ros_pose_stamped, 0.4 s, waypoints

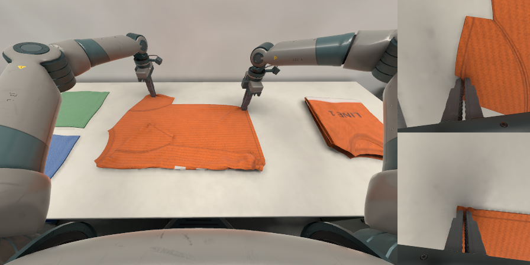R 668 -241 815, 0 0 -100, -100 0 0, 5. L 781 265 815, 1 0 -100, -100 1 -1, 6. Base. Head 0 52. Camera 130 0 1289, 61 0 -79, 0 -100 0
right_pose: {position: {x: 0.6683, y: -0.2410, z: 0.8146}, orientation: {x: -0.706, y: 0.708, z: 0.000, w: 0.002}}
right_gripper: {position: 0.0051}
left_pose: {position: {x: 0.7811, y: 0.2653, z: 0.8147}, orientation: {x: -0.705, y: 0.710, z: -0.003, w: 0.002}}
left_gripper: {position: 0.0057}
base: {forward: 0.0000, left: 0.0000, turn_left: 0.000}
head: {pan: 0.000, tilt: 0.907}

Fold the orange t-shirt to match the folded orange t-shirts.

right_pose: {position: {x: 0.6615, y: -0.2414, z: 0.8115}, orientation: {x: -0.706, y: 0.709, z: 0.001, w: 0.001}}
right_gripper: {position: 0.0068}
left_pose: {position: {x: 0.7744, y: 0.2659, z: 0.8116}, orientation: {x: -0.704, y: 0.710, z: -0.002, w: 0.001}}
left_gripper: {position: 0.0073}
